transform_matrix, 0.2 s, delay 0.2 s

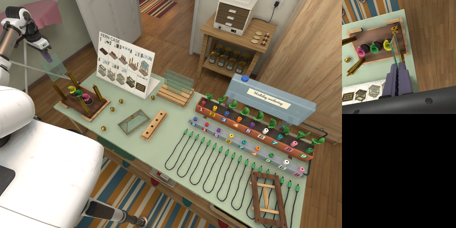R 650 419 301, 0 0 -100, 22 97 0, 2. Base. Camera 118 -395 916, 54 15 -83, 29 -96 1
matrix: -0.975 0.222 0.002 0.650 0.222 0.975 0.000 0.419 -0.002 0.001 -1.000 0.301; gripper: 0.002
base: 0.000 0.000 0.000

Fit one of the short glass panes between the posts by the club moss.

matrix: -0.975 0.223 0.003 0.650 0.223 0.975 0.000 0.418 -0.003 0.001 -1.000 0.278; gripper: 0.000
